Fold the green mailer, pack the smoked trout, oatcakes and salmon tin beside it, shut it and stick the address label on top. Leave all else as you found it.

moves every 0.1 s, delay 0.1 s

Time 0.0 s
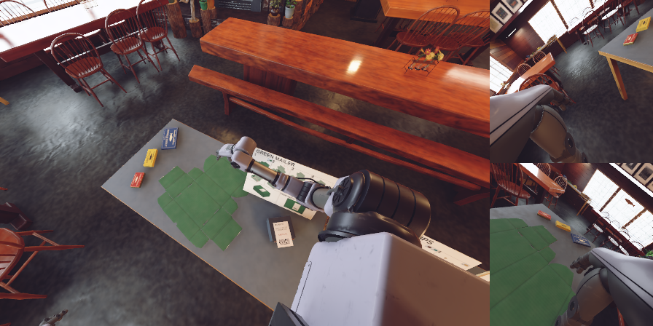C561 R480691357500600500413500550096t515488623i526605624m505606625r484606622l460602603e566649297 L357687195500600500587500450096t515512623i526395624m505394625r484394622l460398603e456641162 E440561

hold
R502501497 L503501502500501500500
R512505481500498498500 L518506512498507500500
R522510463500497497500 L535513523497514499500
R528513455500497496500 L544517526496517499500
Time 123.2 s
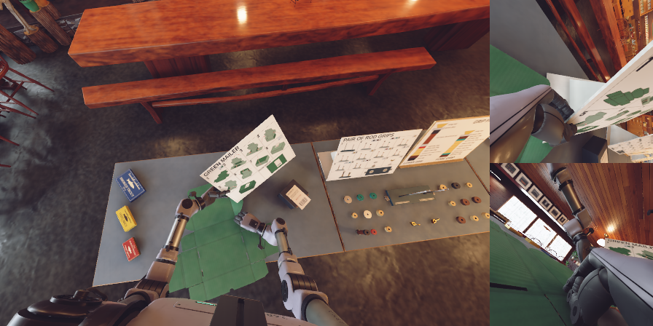C568 R492739260436570531437429531000t520544581i520548625m505543574r489540566l473538559e545652203 L483710294599504511511430430000t514454622i521442624m505438625r488436622l470442609e433651199 E508568

Rt501501499 L523497508493499522500
Ri498471482 L508497504498500507500
L489497498503500488500
L475498495506500477500
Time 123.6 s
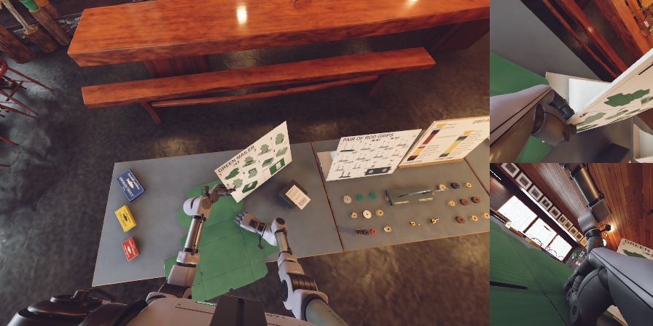C568 R492739260436570531437429531000t521545580i521549625m505543574r489540566l473538559e545652203 L489710296596524511525429434000t513454622i521442624m505438625r488436622l470442609e450651197 E508568

L475501494507501475500
L476503493506501476500
Rt500499500 L476504493505500478500
L488501497502500490500
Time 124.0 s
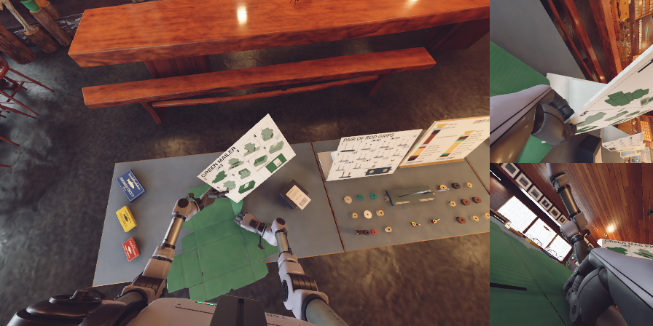C568 R492739260435570531437428531000t521545580i520548625m505543574r489540566l473538559e546652203 L479710293599489511500432427000t513454622i521442624m505438625r488436622l470442609e429650201 E508568

L506497502497500508500
L518494506494500518500
L521494506494499522500
Ri498471483 L522496507494499523500
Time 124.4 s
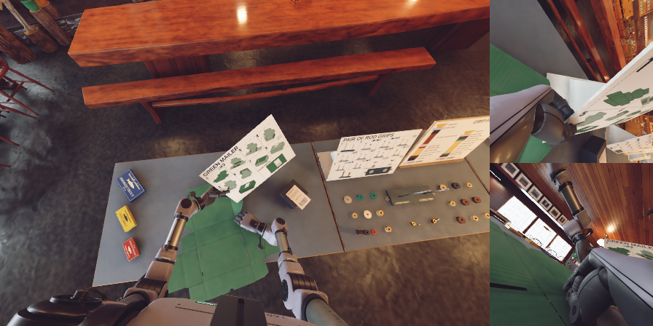C568 R492739260435570531438428531000t521544580i520548625m505543574r489540566l473538559e546652203 L483710294599503511510429430000t513454622i521442624m505438625r488436622l470442609e432651200 E508568

L523497508493500523500
L512498505496500511500
L492498499502500491500
Rt499500500 L477498495506500478500
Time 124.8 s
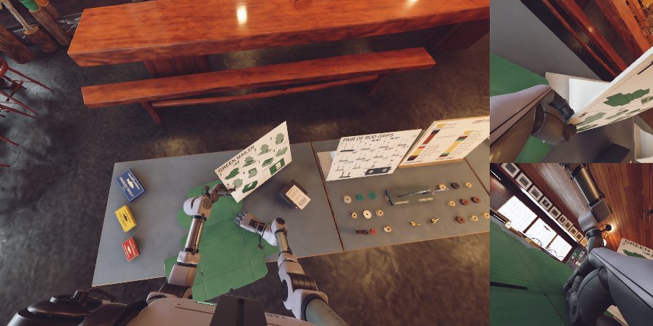C568 R492739260436570531437429531000t521544580i521549625m505543574r489540566l473538559e545652203 L489710296595528510528429435000t513454622i521442624m505437625r488435622l470442609e451651197 E508568

L474500493507500475500
L475503493506501476500
L476505493506501476500
L484502496503500487500
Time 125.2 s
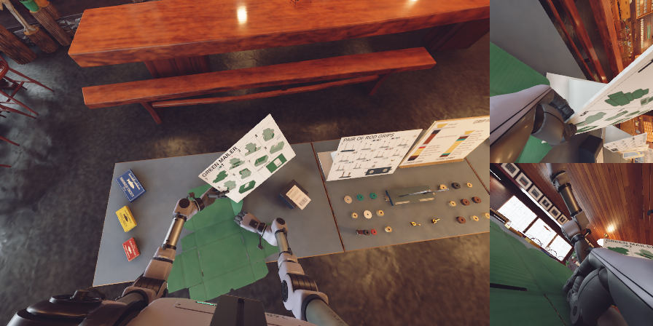C568 R492739260436570531437429531000t520544580i520548625m505543574r489540566l473538559e545652203 L480710293599491511501431427000t513454622i521442624m505438625r488436622l470442609e430651201 E508568

Ri498472483 L501498501498500504500
Rt501500500 L516495505494500517500
L522494506493500522500t509468479i499516493
L523495507493499522500
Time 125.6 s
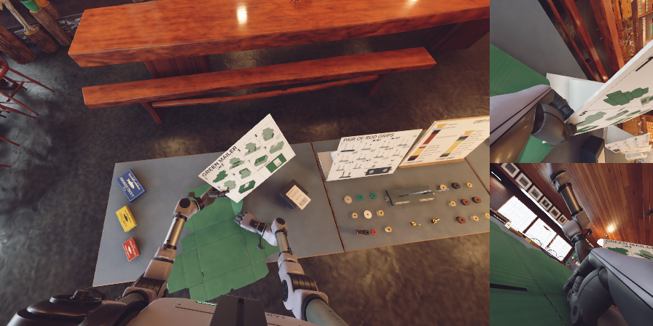C568 R492739260435570531437429531000t521544580i520548625m505543574r489540566l473538559e545652203 L482710294599501511508430430000t513454622i521442624m505438625r488436622l470442609e431651200 E508568

L524497508493499523500
L515498506496500514500
L496498500502500495500
Rt500500501 L480498495506500480500
